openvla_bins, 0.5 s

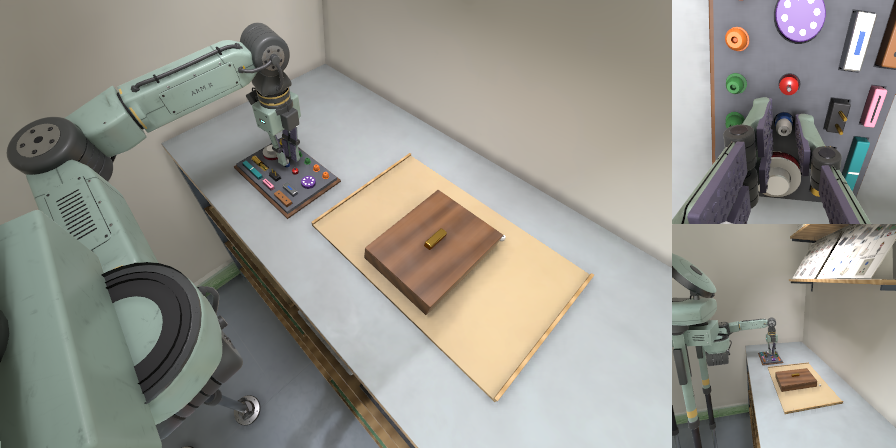R -118 -164 774, 3 58 81, -65 63 -43, 17. Base. Camera 587, -3 -58 -81

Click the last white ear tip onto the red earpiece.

183 137 95 128 119 115 54 128 128 128
